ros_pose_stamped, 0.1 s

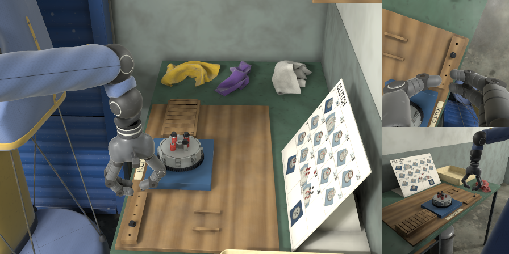R 609 -334 906, 0 1 -100, -91 -42 -1, 15, tips 0 -19 159, 15 18 161, -15 18 160. Base. Camera 1049 -1318 1805, -23 80 -56, 96 26 -3
pose: {position: {x: 0.6086, y: -0.3337, z: 0.9056}, orientation: {x: -0.844, y: 0.537, z: 0.000, w: 0.005}}
gripper: {position: 0.0149}
thumb: {thumb_x: 0.0000, thumb_y: -0.0193, thumb_z: 0.1586}
index: {index_x: 0.0152, index_y: 0.0180, index_z: 0.1605}
middle: {middle_x: -0.0152, middle_y: 0.0182, middle_z: 0.1599}
base: {forward: 0.0000, left: 0.0000, turn_left: 0.000}

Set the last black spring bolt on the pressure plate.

pose: {position: {x: 0.6041, y: -0.3673, z: 0.8851}, orientation: {x: -0.834, y: 0.552, z: -0.004, w: 0.002}}
gripper: {position: 0.0153}
thumb: {thumb_x: 0.0000, thumb_y: -0.0196, thumb_z: 0.1587}
index: {index_x: 0.0152, index_y: 0.0181, index_z: 0.1604}
middle: {middle_x: -0.0152, middle_y: 0.0181, middle_z: 0.1607}
